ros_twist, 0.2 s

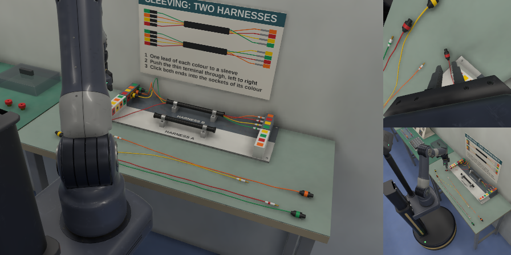R 422 269 79, 1 -1 -100, 45 89 0, 25. Base. Camera -381 -430 691, 76 34 -55, 44 -89 6

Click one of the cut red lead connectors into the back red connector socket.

twist: {linear: {x: -0.016, y: 0.028, z: -0.002}, angular: {x: 0.01, y: -0.01, z: -0.14}}
gripper: {position: 0.025}
cmd_vel: {linear: {x: 0.000, y: 0.000}, angular: {z: 0.00}}
